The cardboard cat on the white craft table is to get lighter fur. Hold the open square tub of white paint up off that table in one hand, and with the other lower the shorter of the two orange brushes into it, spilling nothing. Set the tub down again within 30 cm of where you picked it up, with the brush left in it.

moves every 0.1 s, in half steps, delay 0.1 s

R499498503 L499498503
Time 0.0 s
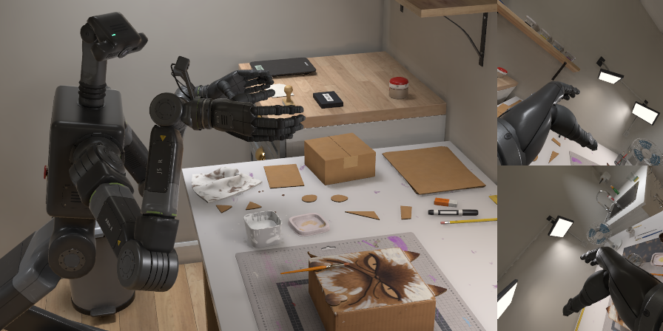C525 R508641613591497542542503409096t515488623i521606624m504606625r487607622l472604602e440710581 L493680748562496422430543442096t515512623i521394624m504394625r487393622l472396602e417764790

R496490501e506498505 L496492501e500496494
R492476501499500498500e514492512 L494478502499500498500e498484482
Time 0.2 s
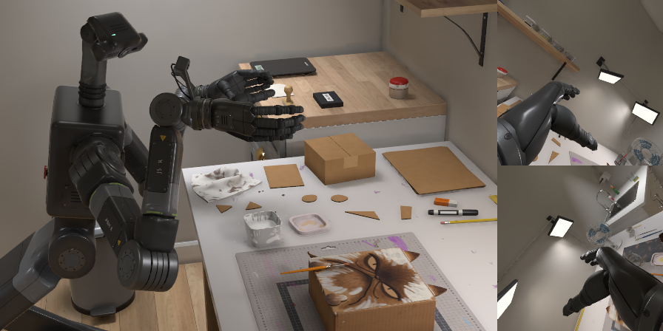C525 R509641613591498542542503409096t515488623i521606624m504606625r487607622l472604602e440710581 L493680748562496422430543443096t515512623i521394624m504394625r487393622l472396602e417764790

R490458501e521480521 L494460502e494468475
R492448502e524468524 L494448502e496456474
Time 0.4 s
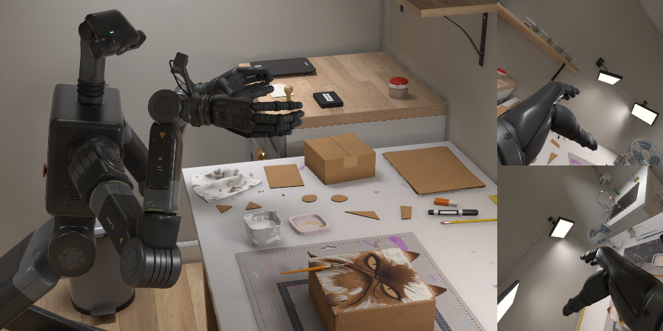C525 R508638613591497542542502409096t515488623i521606624m504606625r487607622l472604602e441709582 L493677748562496422431543442096t515512623i521394624m504394625r487393622l472396602e418763788

R494440502e524460524 L494442502e501448477
R499448503500500500500e522464524 L499448503e498452480
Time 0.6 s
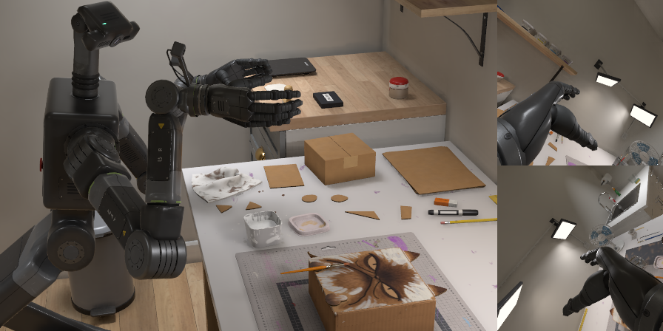C525 R507632613591497542542502409096t515488623i521606624m504606625r487607622l472604602e444706584 L492671748562495422431544443096t515512623i521394624m504394625r487393622l472396602e417758786

R501456504e516470524 L501456502e489454485
R501456504e517468526 L501456502e487454485
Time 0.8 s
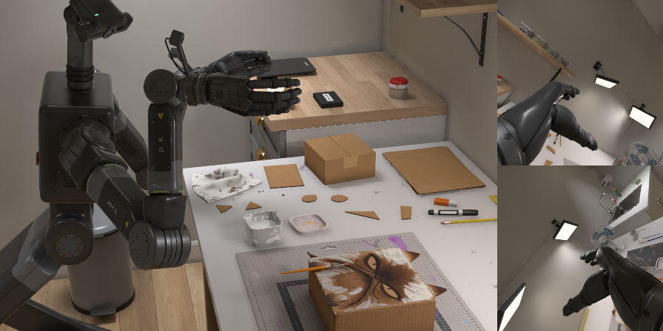C525 R507626613591497542542502409096t515488623i521606624m504606625r487607622l472604602e446702587 L492665748562496422431543442096t515512623i521394624m504394625r487393622l472396602e417753784

R501456504e517470526 L501460502e486454488
R501458504e520470529 L501460502e489456487
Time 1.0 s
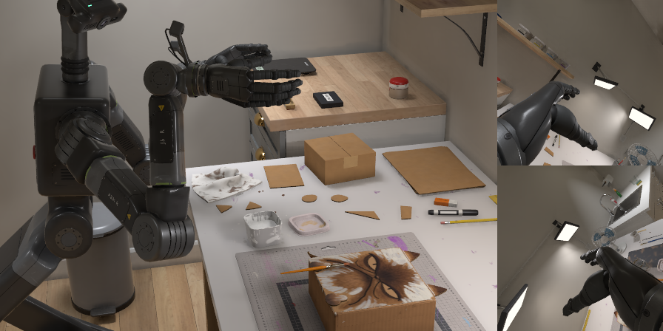C525 R507622613591497542542502409096t515488623i521606624m504606625r487607622l472604602e448698590 L492661748562496422431543442096t515512623i521394624m504394625r487393622l472396602e416748782

R503462503e522476535 L501464502e489460485
R503472503501500502500e521484540 L501474504e481464485
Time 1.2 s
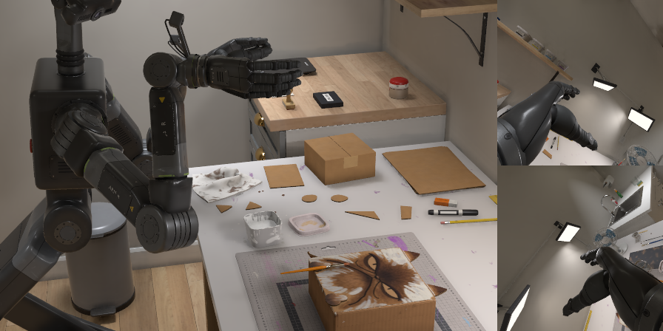C525 R508618613590497542543502410096t515488623i521606624m504606625r487607622l472604602e450695593 L493657748562496422431543442096t515512623i521394624m504394625r487393622l472396602e415743781

R503488503e521496540 L501488504501500502500e481478487
Re514504525
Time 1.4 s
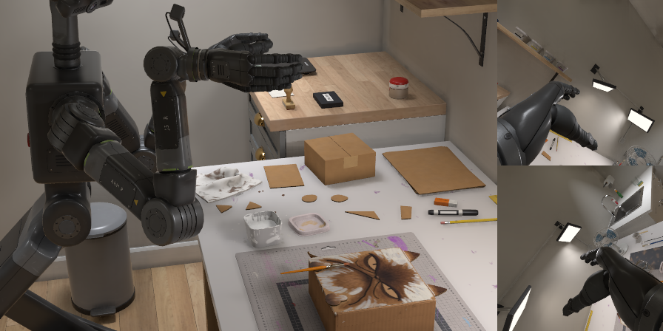C525 R508616613590497542543503410096t515488623i521606624m504606625r487607622l472604602e452693597 L493655748562496422431543442096t515512623i521394624m504394625r487393622l472396602e413740780

L501502502
R501496502 L501498502
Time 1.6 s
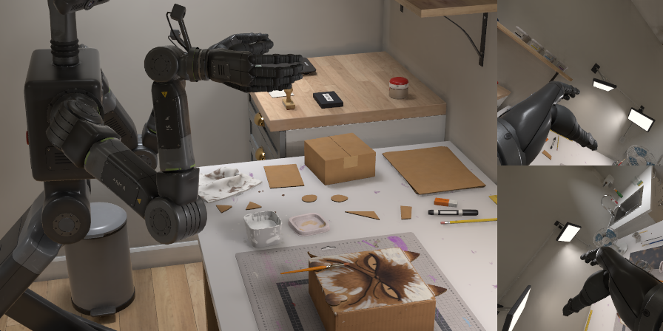C525 R508616613591497542542503410096t515488623i521606624m504606625r487607622l472604602e454694600 L493655748562497422430543443096t515512623i521394624m504394625r487393622l472396602e411739779

hold
hold
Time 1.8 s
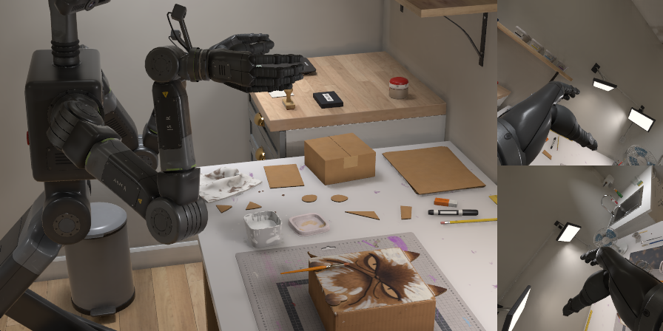C525 R509616613591497542542503409096t515488623i521606624m504606625r487607622l472604602e454694600 L493655748562497422430543443096t515512623i521394624m504394625r487393622l472396602e412739779

Ri499500500m500495500r500499500
Ri497500500m500471496r500482501l500495503
Ri496500500m501447477r501452490l503467506
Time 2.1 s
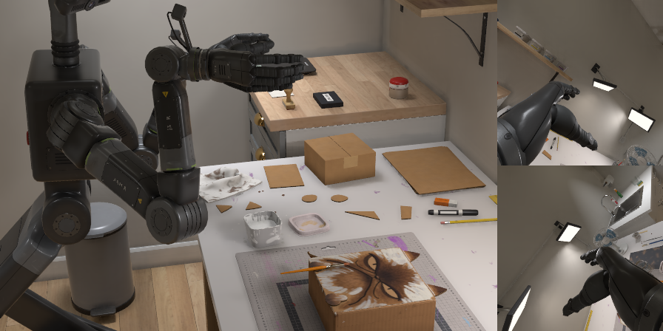C525 R509616613591497542542503409096t515488623i521606624m504605625r487606622l472604602e454694600 L493655748562497422430543443096t515512623i521394624m504394625r487393622l472396602e412739779

Ri495500500m502449460r502439461l507440489
Rm502471457r502459450l507444459
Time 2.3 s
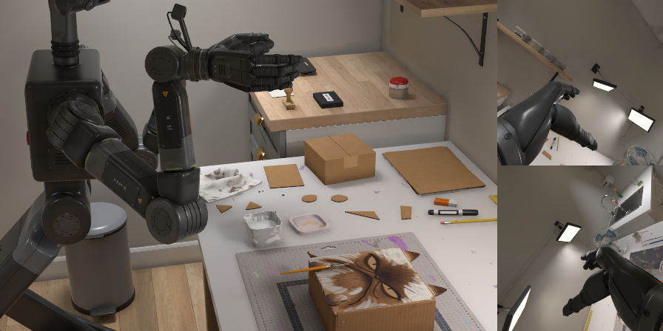C525 R509616613591497542542503409092t515488623i519606624m504585623r488593623l472600605e454694600 L493655748562497422430543443096t515512623i521394624m504394625r487393622l472396602e412739779

Rm501491473r501485463l502473455
Rm500499490r501498482l501496474
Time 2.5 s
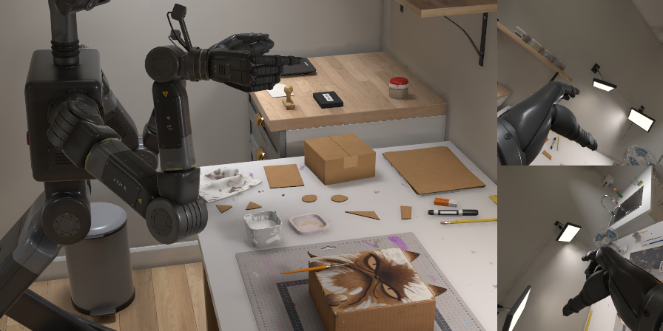C525 R509616613591497542542503409072t515488623i515605624m506545586r489542585l478542589e454694600 L493655748562497422430543443096t515512623i521394624m504394625r487393622l472396602e412739779

Rm500499497l500501491
Rr500500496l500501496
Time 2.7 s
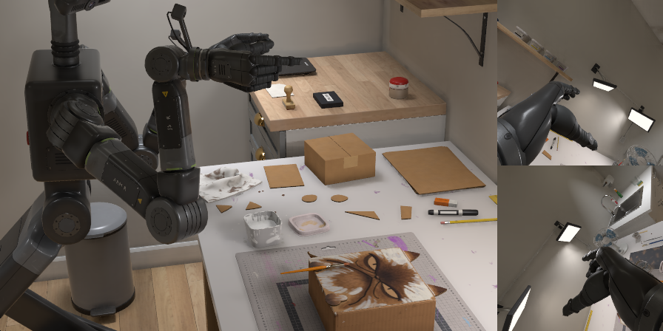C525 R509616613591497542542503409072t515488623i515605624m506544576r490540570l478538564e454693600 L493655748562497422430543443096t515512623i521394624m504394625r487393622l472396602e412739779

Rt500502501i500494502l500501497
R499506504498502501500t500507502i500487502 L498502501501500502500e498498507
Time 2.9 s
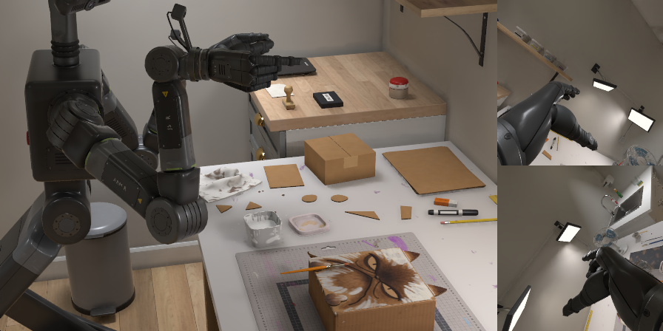C525 R509616613591497542542503409072t515488623i515605624m506544575r490540568l478538562e454693600 L493655748562497422430543443096t515512623i521394624m504394625r487393622l472396602e412739779

R502518506494502502500t500512501i500484498 L497506499503500503500e495496518
R504538507493504504500t500513500i500489495 L498514494504502507500e494492533
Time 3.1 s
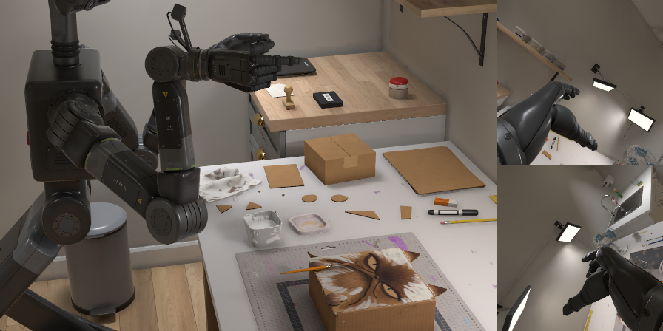C525 R509616613591498542542503409066t515490624i515598626m506543575r490540566l478539560e454694600 L493655748562497422430543443096t515512623i521394624m504394625r487393622l472396602e412739779

R507556508490506507500t500509500i500491488 L499520490508504512500e498492532
R512576511487508511500i501489485 L500528487511504515500e502492527
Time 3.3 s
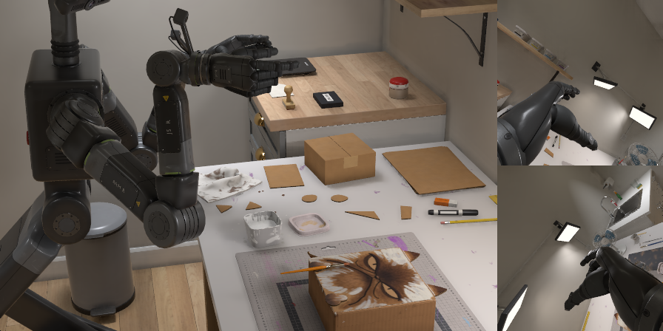C525 R509620613591500541541501409051t515499626i515588623m506543575r490540566l478539560e452697600 L493657748562500421429542444096t515512623i521394624m504394625r487393622l472396602e411738782

R514588512485508511500t500502497i501489489 L499532484514504519500e505492522
R517598514483510512500t500506492i501490495 L498538482515506522500
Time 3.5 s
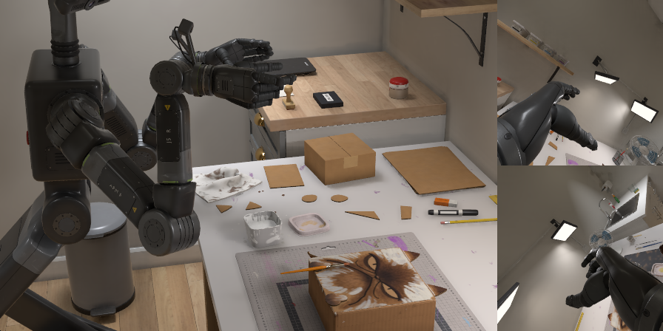C525 R510628614592505538538498408043t515503625i515580613m506543575r490540566l478539560e449703600 L493660746561506421426540446096t515512623i521394624m504394625r487393622l472396602e411737785

R515600514483510512500t501512483i501491499 L498540480516506524500
R514602517481510514500t501510484i501494499 L500546479516506524500
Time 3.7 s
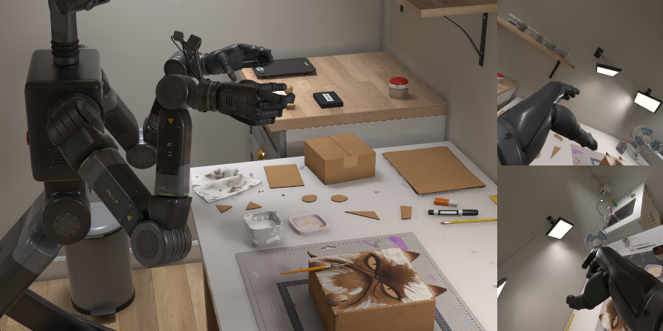C525 R512636615593510536536495407039t515505624i516575609m506543575r490540566l478539560e444710601 L493663744559513420423538449096t515512623i521394624m504394625r487393622l472396602e412736787

R513600515481512514500t501509490i501496499e444552507 L501548477518506524500
R511602513480514515500t500509497e442544504 L500554475519506526500
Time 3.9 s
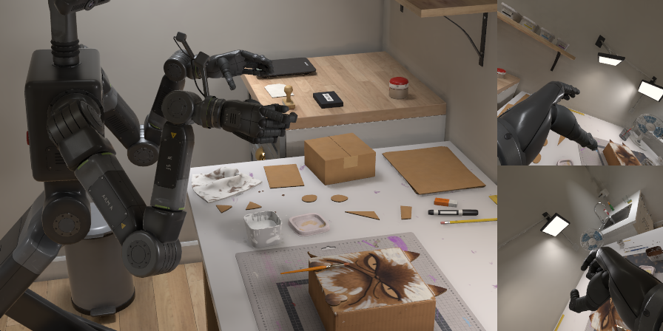C525 R514651616594518530532489406025t516515610i517569608m506543575r490540566l478539560e438717603 L493670741555525420418533454096t515512623i521394624m504394625r487393622l472396602e413735789

R504604513478514515500e440540504 L501560470519506526500
R500600513476514518500t500505499i501493498m500500498r500500498l501500498e447534504 L500566466516506524500
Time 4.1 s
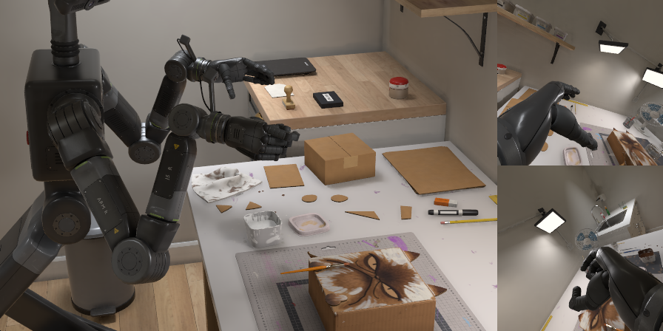C525 R515659617594523525529485405022t517519607i517567607m506543575r490540566l478539560e432722603 L493674739551533421415529457096t515512623i521394624m504394625r487393622l472396602e414734790

R496600514474514519500t501499500i500500501m500501500r501500500l501500500e449528506 L499572465515506522500
R492598513473516519500t501502500i499501501e455522504 L499576465515504520500
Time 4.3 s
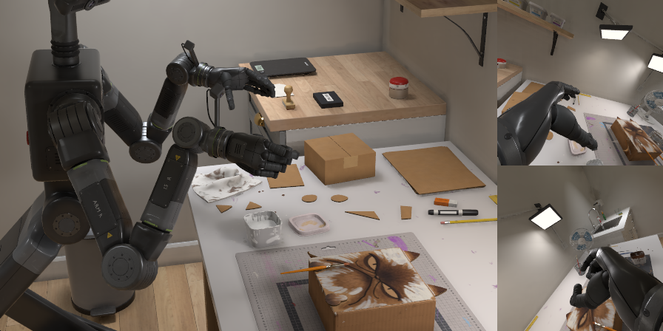C525 R515673618593533516525477406015t516524606i518565607m506543574r490540566l478539559e426725604 L493683735545544422411523461096t515512623i521394624m504394625r487393622l472396602e414734790

R488590510473516519500t501502500i500499500e461518504 L501574464512504517500
R484586509471516522500t500509497i501492496m500500497r499500497l500500498e466514505 L501576462511504515500
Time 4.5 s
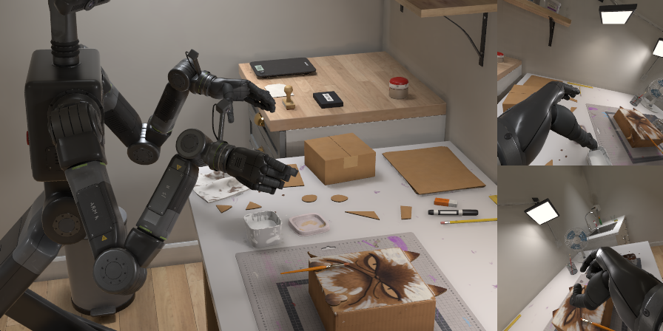C525 R514684619591540508521470407016t517524607i518566608m506544574r491540566l479539560e421728604 L493692731540552424409518464096t515512623i521394624m504394625r487393622l472396602e413735789

R482580508473516521500t500502500i500501500m500499500r499500500l500499500e473512507 L501576464511504513500
R480578509473518521500m500500501l500500501e475512508 L499576465509504514500
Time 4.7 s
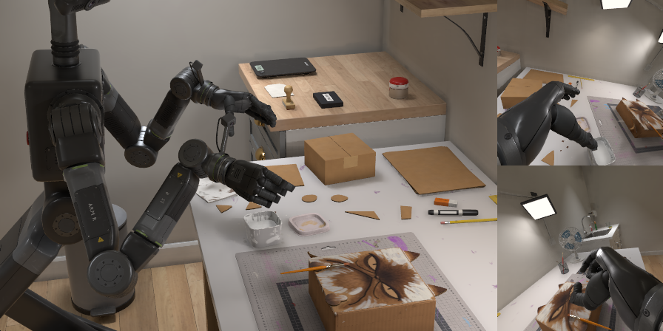C525 R513693619588547498518462409010t517528606i518562606m506544573r490540565l479539559e417730605 L493700727536557426407514466096t515512623i521394624m504394625r487393622l472396602e412736787

R477574507473518519500m500500502l500500501e480512509 L499578463509502514500
R477572507471516520500e482510508 L501576462508502512500
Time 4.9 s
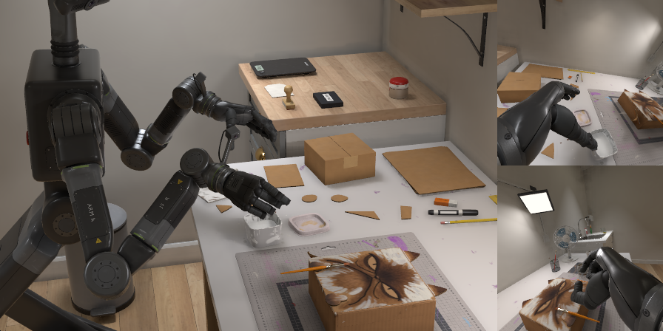C525 R510702619584553488516454412010t517529606i518565607m506543574r490540566l479539559e414731605 L493708723532561427406510467096t515512623i521394624m504394625r487393622l472396602e410738785

R477572507473516521500e485512511 L501578462507502510500
R477570507473516521500e486512515 L500570466507504510500e494502500
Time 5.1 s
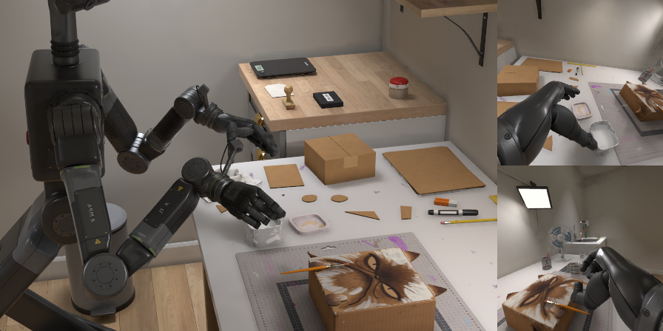C525 R508710620579557477514446417012t517528606i518566608m506544574r490540566l479539560e412732606 L492717719528565429405507468096t515512623i521394624m504394625r487393622l472396602e408739783

R477568507474516519500e488512516 L499566471507502510500e502496512
R481558506476514516500 L501554477507502508500
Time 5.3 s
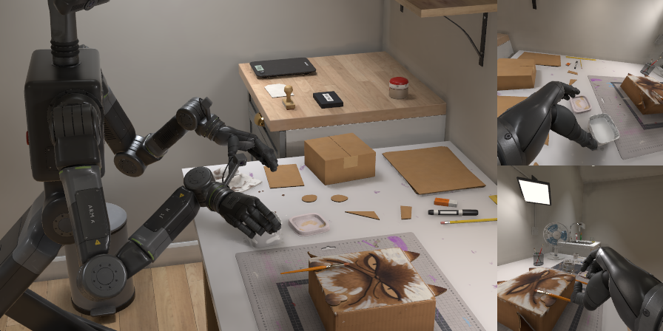C525 R505718620573560466514439422012t517528606i518566608m506544574r490540566l479539560e411733608 L492725714525568431405504470096t515512623i521394624m504394625r487393622l472396602e407740782

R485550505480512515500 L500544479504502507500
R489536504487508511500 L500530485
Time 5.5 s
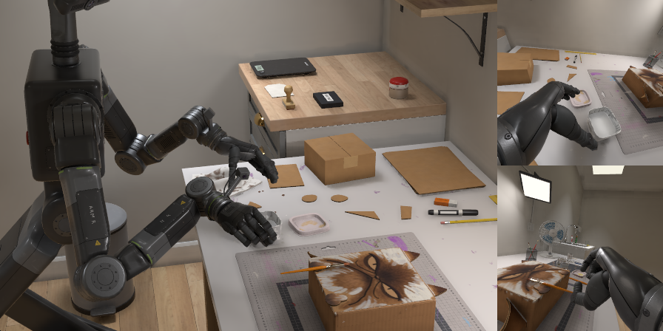C525 R503723620568561459513435425012t517528606i518566608m506544574r490540566l479539560e410734609 L492730712523570432405503470096t515512623i521394624m504394625r487393622l472396602e407740783

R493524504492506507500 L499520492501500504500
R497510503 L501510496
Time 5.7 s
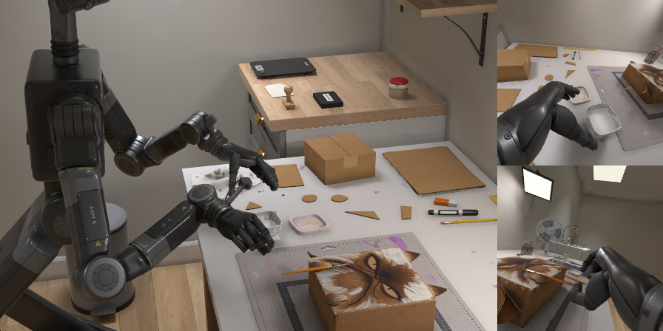C525 R501729620563561452514430430012t517528606i518566608m506544574r490540566l479539560e409735611 L492735710521571433404501471096t515512623i521394624m504394625r487393622l472396602e406740781

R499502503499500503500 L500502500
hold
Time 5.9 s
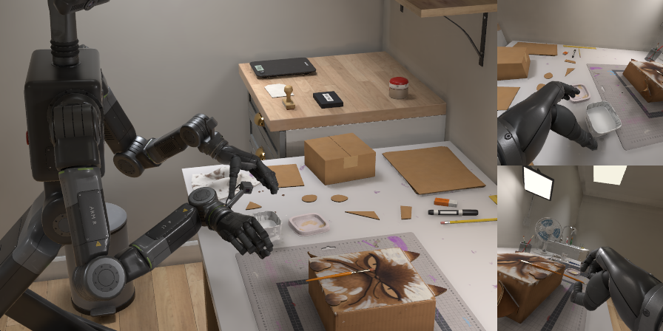C525 R501731620562561450514429431012t517528606i518566608m506544574r490540566l479539560e409736611 L492736709520572433404500471096t515512623i521394624m504394625r487393622l472396602e406740781

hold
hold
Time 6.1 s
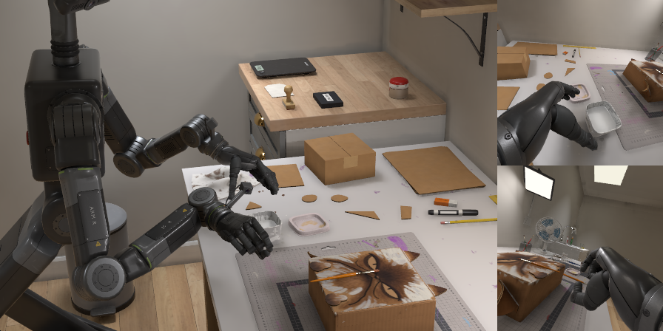C525 R501731620561561450515429431012t517528606i518566608m506544574r490540566l479539560e409736611 L492736709520572433404500471096t515512623i521394624m504394625r487393622l472396602e406740781

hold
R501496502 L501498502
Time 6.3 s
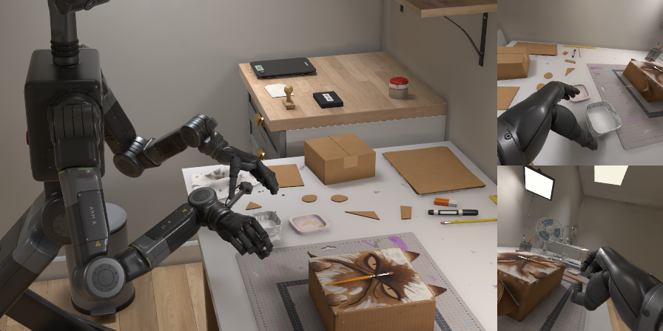C525 R501731620561561450515429431012t517528606i518566608m506544574r490540566l479539560e409736611 L492736709520572433404500471096t515512623i521394624m504394625r487393622l472396602e406740781

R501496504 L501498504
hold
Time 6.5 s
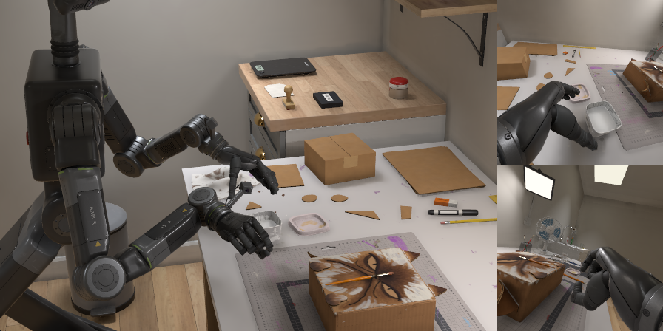C525 R501730620561561450515429431012t517528606i518566608m506544574r490540566l479539560e409736611 L492736709520572433404500471096t515512623i521394624m504394625r487393622l472396602e406740781

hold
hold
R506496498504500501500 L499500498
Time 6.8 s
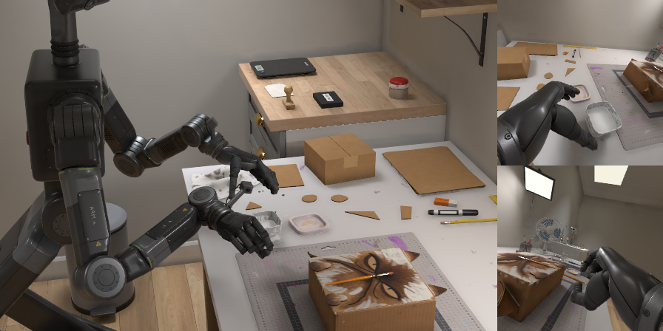C525 R501730620561561450515429431012t517528606i518566608m506544574r490540566l479539560e409736611 L492736710520572433404500471096t515512623i521394624m504394625r487393622l472396602e406740781

R513494494509500503500 L503502495
R525492486515502508500 L503506491e507498502
